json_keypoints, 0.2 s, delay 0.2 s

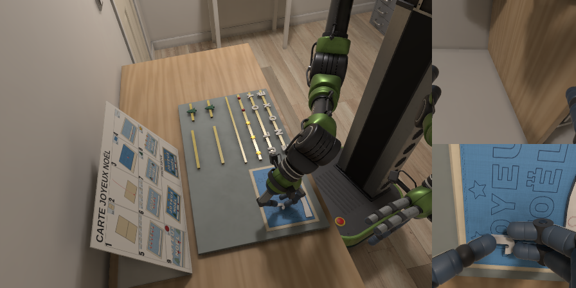R 581 164 34, 2 -1 -100, -98 18 -2, 12, tips 0 -16 129, 12 11 129, -12 15 131. L 492 371 143, 94 -5 -34, -34 1 -94, 126, tips 0 75 145, 12 -74 147, -12 -74 147. Base. Camera 869 469 776, -25 -61 -76, -88 47 -9
{"right": {"points": [579.1, 165.3, 153.8, 597.0, 161.3, 34.1, 565.6, 166.9, 33.5], "thumb": [0.0, -15.8, 129.1], "index": [11.5, 11.5, 129.3], "middle": [-11.5, 15.0, 131.2]}, "left": {"points": [379.6, 376.9, 184.6, 467.1, 372.2, 74.8, 517.2, 370.0, 212.0], "thumb": [0.0, 75.1, 145.4], "index": [11.5, -74.1, 146.5], "middle": [-11.5, -74.1, 146.5]}, "base": [0.0, 0.0, 0.000]}

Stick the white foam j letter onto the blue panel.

{"right": {"points": [587.5, 183.9, 147.3, 604.1, 181.1, 27.6, 576.7, 186.0, 27.0], "thumb": [0.0, -13.0, 128.1], "index": [11.5, 11.5, 129.2], "middle": [-11.5, 11.9, 130.1]}, "left": {"points": [379.6, 376.7, 184.6, 467.1, 372.0, 74.8, 517.2, 369.7, 212.1], "thumb": [0.0, 75.0, 145.5]}, "base": [0.1, 0.1, 0.000]}
